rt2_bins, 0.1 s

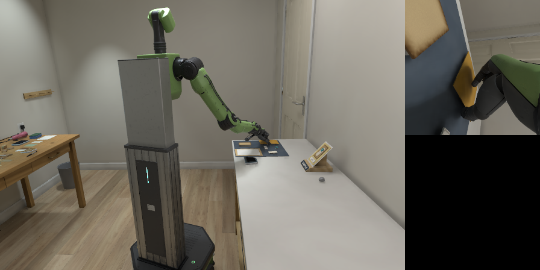R 574 -487 18, 31 -67 -68, 94 33 10, 32, tips 15 14 124, 15 78 125, 6 44 71, -10 40 63. Base. Camera -1149 -761 561, 88 40 -27, 40 -92 -4

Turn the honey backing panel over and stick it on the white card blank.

0 128 128 129 124 137 128 214 128 128 128 128 128 128 128 128 128 128 128 128 128 128 128
